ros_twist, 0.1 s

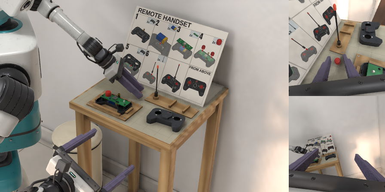R 274 -341 244, 82 56 -7, 50 -78 -38, 128. L 563 232 23, 64 -29 -71, -40 -91 0, 42. Base. Camera 1 -1267 1051, 30 78 -55, 94 -34 4

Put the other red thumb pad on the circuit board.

right_twist: {linear: {x: 0.000, y: 0.000, z: 0.000}, angular: {x: 0.00, y: 0.00, z: 0.00}}
right_gripper: {position: 0.128}
left_twist: {linear: {x: -0.001, y: 0.000, z: -0.009}, angular: {x: 0.00, y: 0.00, z: 0.00}}
left_gripper: {position: 0.002}
cmd_vel: {linear: {x: 0.000, y: 0.000}, angular: {z: 0.00}}
